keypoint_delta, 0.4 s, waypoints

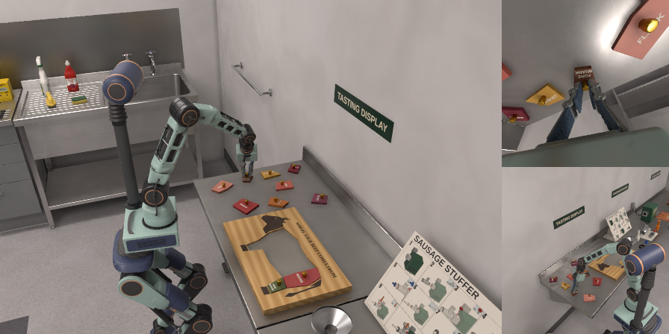R -44 1102 1831, -2 93 38, -100 -1 -4, 15. Base. Camera 1142, -1 50 86, 100 2 0

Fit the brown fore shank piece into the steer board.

R500473493494500500507500501 B500500500
